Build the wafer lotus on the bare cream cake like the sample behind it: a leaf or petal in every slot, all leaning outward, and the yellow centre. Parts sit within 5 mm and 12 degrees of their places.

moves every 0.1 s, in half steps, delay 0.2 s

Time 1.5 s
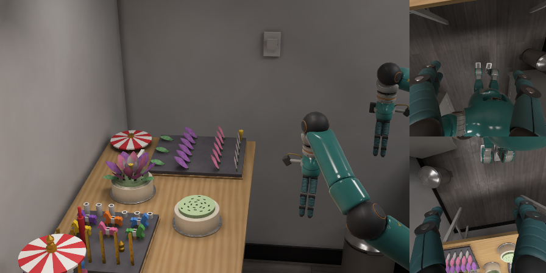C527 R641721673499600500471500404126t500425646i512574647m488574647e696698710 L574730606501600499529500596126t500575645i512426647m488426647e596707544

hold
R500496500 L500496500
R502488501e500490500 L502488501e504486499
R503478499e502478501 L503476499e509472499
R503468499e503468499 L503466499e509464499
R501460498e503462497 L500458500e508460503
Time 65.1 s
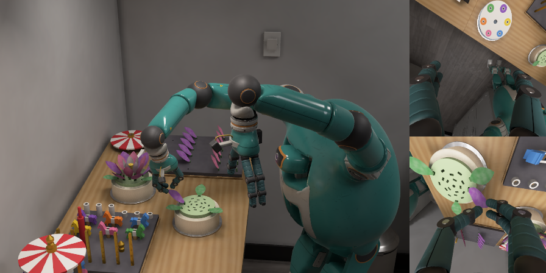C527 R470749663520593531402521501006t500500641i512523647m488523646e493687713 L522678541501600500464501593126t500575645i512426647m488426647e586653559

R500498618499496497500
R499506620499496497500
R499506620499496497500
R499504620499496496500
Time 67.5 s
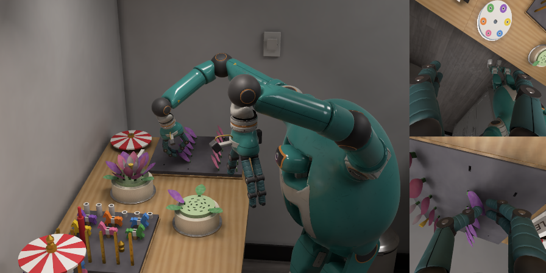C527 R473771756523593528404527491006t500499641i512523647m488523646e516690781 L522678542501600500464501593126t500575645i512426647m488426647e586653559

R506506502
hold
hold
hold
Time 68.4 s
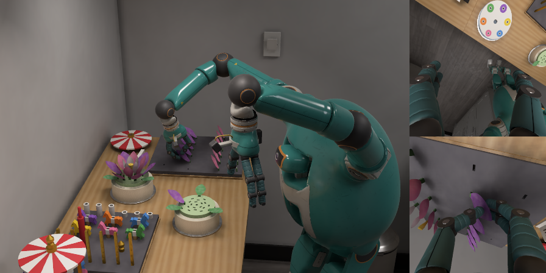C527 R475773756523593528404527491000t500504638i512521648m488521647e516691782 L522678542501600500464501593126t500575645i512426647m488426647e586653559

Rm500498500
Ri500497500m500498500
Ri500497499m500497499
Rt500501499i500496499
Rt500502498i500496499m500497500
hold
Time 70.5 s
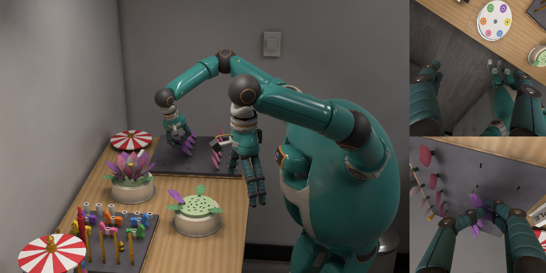C527 R475757750522594528405527485000t500506637i512517647m488517648e516687781 L522678542501600500464501593126t500575645i512426647m488426647e586653559

R504492379494468500500
R504494377493470502500
R502494376493470502500i500496499
R502494378493468502500e455498421
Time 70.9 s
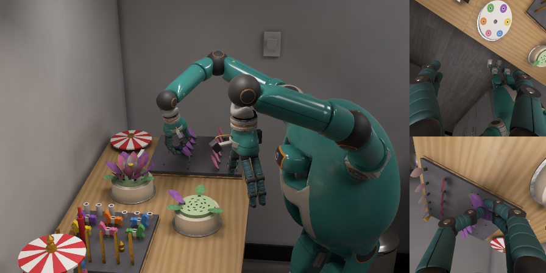C527 R476754724515595527411525462000t500505637i512516647m488517648e506686768 L522678542501600500464501593126t500575645i512426647m488426647e585653559

R504494379494468500500e460494414
R502492378494470500500e464498407
R502492378495470502500e469500405
R504494379495468502500e475502400
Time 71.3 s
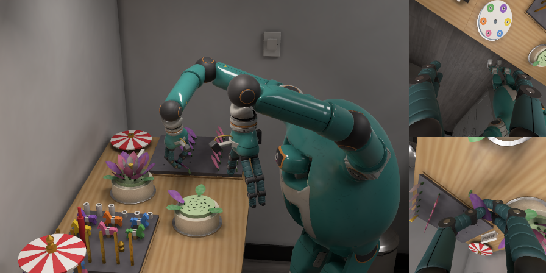C527 R476752697509596526423523441000t500505637i512516647m488517648e496686748 L522679542501600500464501593126t500575645i512426647m488426647e585653559

R504496379496468501500e483504397
R504492379497470503500
R503494387497472503500
R503500399497474501500
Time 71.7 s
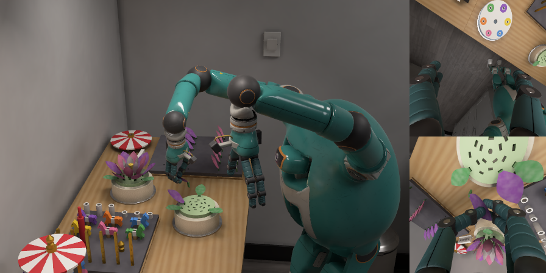C527 R477751669501597524439520423000t500505637i512516647m488517648e492686725 L522678542501600500464501593126t500575645i512426647m488426647e586653559

R502508427497480501500
R501516460499488502500
R499514485
R499506496
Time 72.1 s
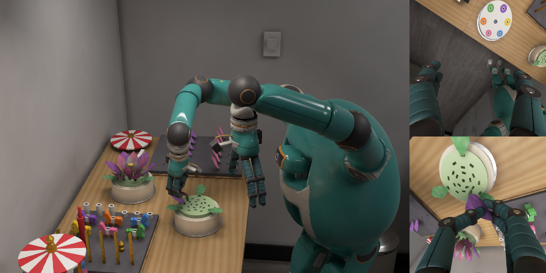C527 R477751650496597523453518414000t500505637i512516647m488517648e493689709 L522678541501600500464501593126t500575645i512426647m488426647e585653559

R500500500
hold
R500500500
R503504497499502502500
R507510492499504502500
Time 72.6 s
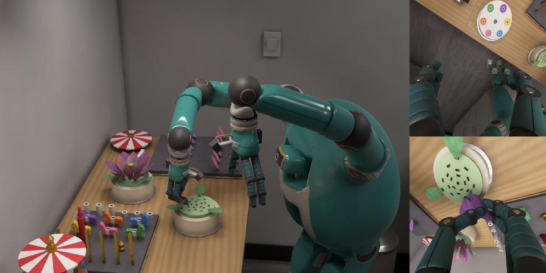C527 R477753649496597522454518413000t500505637i512516647m488517648e493689709 L522678542501600500464501593126t500575645i512426647m488426647e585653559

R510512491501504503500
R507510492
R503508497501502503500
R497508501
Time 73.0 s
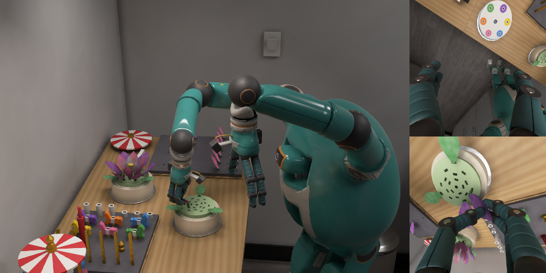C527 R479755647495597523451518414000t500505637i512516647m488517648e493690707 L522678542501600500464501593126t500575645i512426647m488426647e585653559

R497508503
R497506503
R497506501
R500506500502500501500
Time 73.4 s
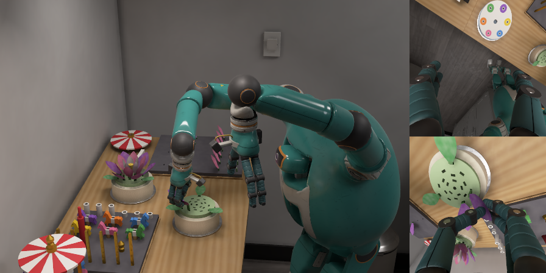C527 R478756647494597523450517415000t500505637i512516647m488517648e493691707 L522678542501600500464501593126t500575645i512426647m488426647e585653559

R504506499506500506500
R508506496508500513500
R509510492511500517500
R510514491512500515500
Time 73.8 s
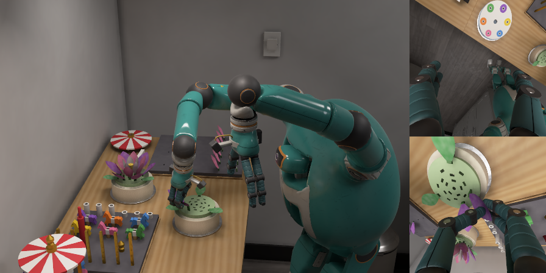C527 R479758647489596527450518416000t500505637i512516647m488517648e494691705 L522678542501600500464501593126t500575645i512426647m488426647e585653559

R506508494508500509500
hold
hold
hold
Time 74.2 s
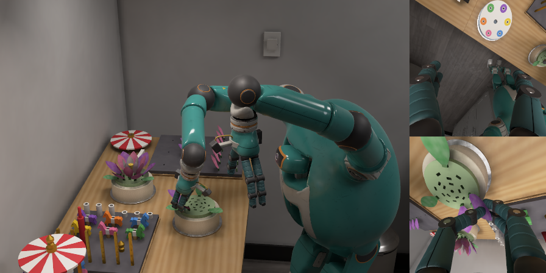C527 R480759646483593532448519417000t500505637i512516647m488517648e495691700 L522678542501600500464501593126t500575645i512426647m488426647e585653559

Rt500495504i500502500m500502500
hold
Rt500495503
Rt500495503i500502500m500502500
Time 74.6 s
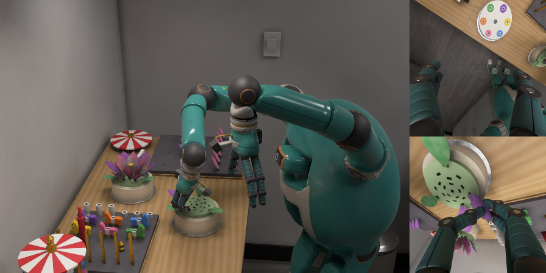C527 R480759646483593532448519417000t500502640i512517647m488518648e495691700 L522678542501600500464501593126t500575645i512426647m488426647e585653559

Rt500497501
Rt500499500
Rt500501499i500502499m500502499
hold
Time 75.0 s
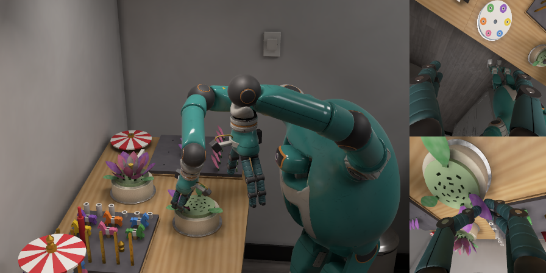C527 R480760646483593532448519417004t500498642i512519647m488520648e495691700 L522678542501600500464501593126t500575645i512426647m488426647e585653559

hold
Ri500502500m500502500
Ri500503500
hold
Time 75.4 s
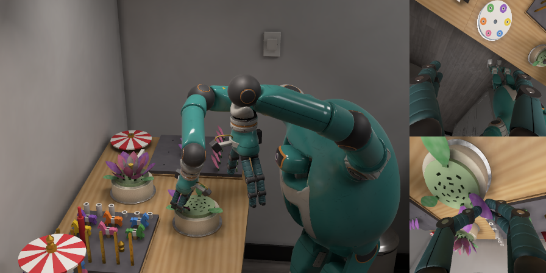C527 R480760646483593532448519417005t500499641i512520646m488522647e495691700 L522678542501600500464501593126t500575645i512426647m488426647e585653559

hold
hold
R499492491m500500499
R498478482
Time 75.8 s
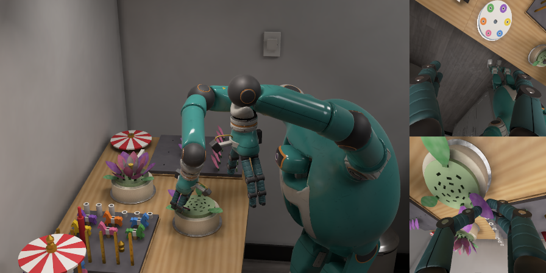C527 R480759646483593532448519417007t500499641i512523647m488522647e495691700 L522678542501600500464501593126t500575645i512426647m488426647e585653559

R498458482
R499446497500504500500
R496458547498512499500
R491478600497520497500e481474599
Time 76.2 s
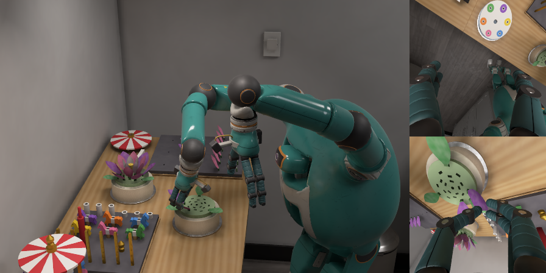C527 R480751643483593532447519417006t500499641i512523647m488522646e496687698 L522678541501600500464501593126t500575645i512426647m488426647e586653559

R488494627495526496500
R489500631495528496500
R491504630498528495500
R491504630498528495500
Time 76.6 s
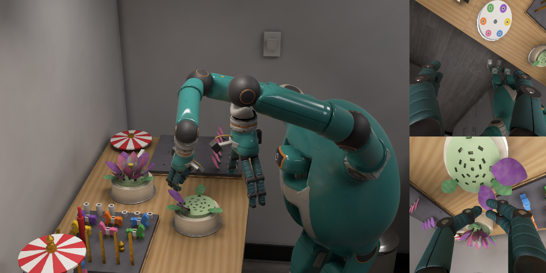C527 R478749669491595531434518427006t500499641i512523647m488522646e493683724 L521678542501600500464501593126t500575645i512426647m488426647e585654559

R491504630499528496500e523496618
R489504630499528496500e532496610
R489506630499528496500e538500604
R491506630501528496500
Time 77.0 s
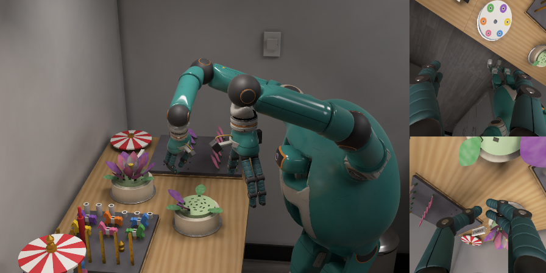C527 R476749698501595530420519443006t500499641i512523647m488522646e498683750 L522678542501600500464501593126t500575645i512426647m488426647e586653559

R489504630501528496500
R490504628502528494500
R491504630502528494500
R491504630503528497500
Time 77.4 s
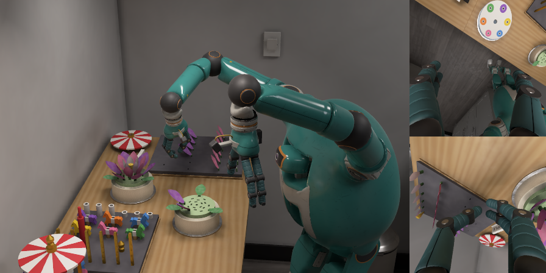C527 R474751727510595529410522462006t500499641i512523647m488522646e508684771 L522678542501600500464501593126t500575645i512426647m488426647e586653559

R489508630505528498500
R489516623504526495500
R491538607504522495500
R494560585505518498500e512508515
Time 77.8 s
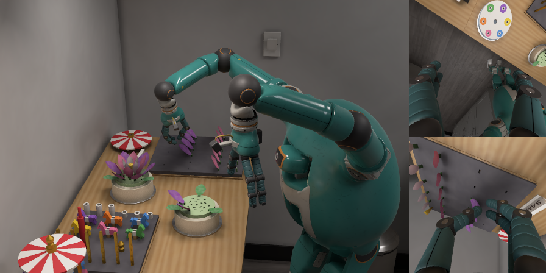C527 R472753755520594528405526482006t500499641i512523647m488522646e519686783 L522678542501600500464501593126t500575645i512426647m488426647e586653559

R496562547
R497550514502502501500
R500530500
hold
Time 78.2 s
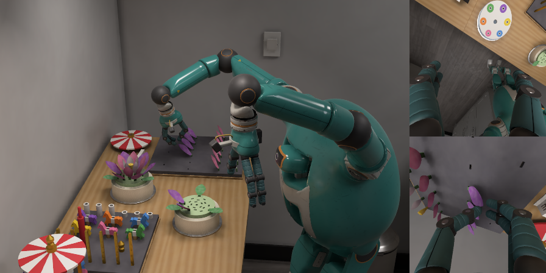C527 R471765767524593529404527490006t500499641i512523647m488522646e520688784 L522678542501600500464501593126t500575645i512426647m488426647e586653559

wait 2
R500500500
R502502501
R509512503
R516520508498500499500
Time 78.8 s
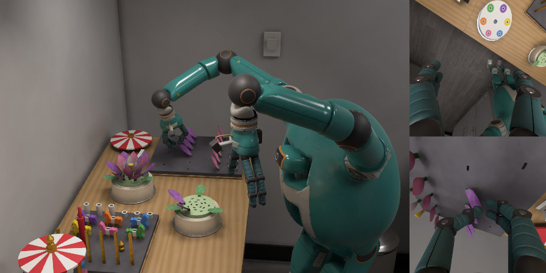C527 R471766767523593529404527490006t500499641i512523647m488522646e519689784 L522678542501600500464501593126t500575645i512426647m488426647e586653559

R520522509
R520520509
R514516507
R509512505
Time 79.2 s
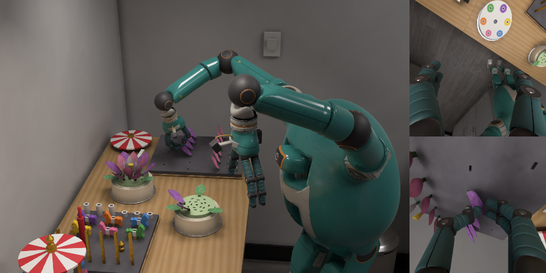C527 R474770769524593528404527490006t500499641i512523647m488522646e522689786 L522678542501600500464501593126t500575645i512426647m488426647e586653559

R506506502
hold
hold
Rt500505497i500498501m500498501
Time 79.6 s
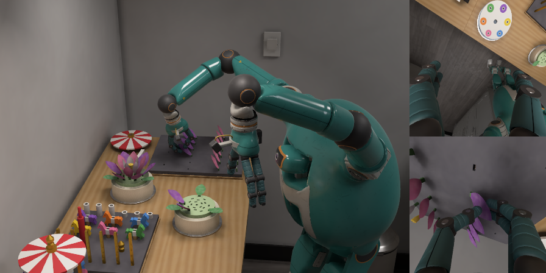C527 R476772770524593528404527490006t500499641i512523647m488522646e522689787 L522678542501600500464501593126t500575645i512426647m488426647e586653559

hold
Rt500505497
Rt500504498i500498501
Ri500498500m500498500
Ri500497500
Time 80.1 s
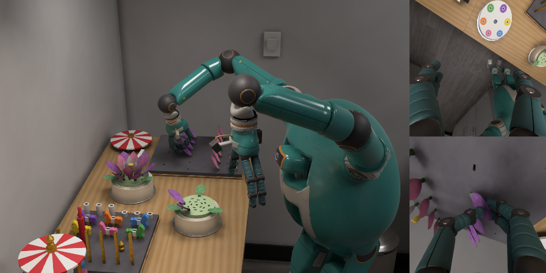C527 R476772770524593528404527490000t500504638i512521648m488521647e522689787 L522678542501600500464501593126t500575645i512426647m488426647e586653559

Ri500497499m500498500
Rt500500499i500497499m500498500
Ri500497499m500498500
Rt500501498m500498500
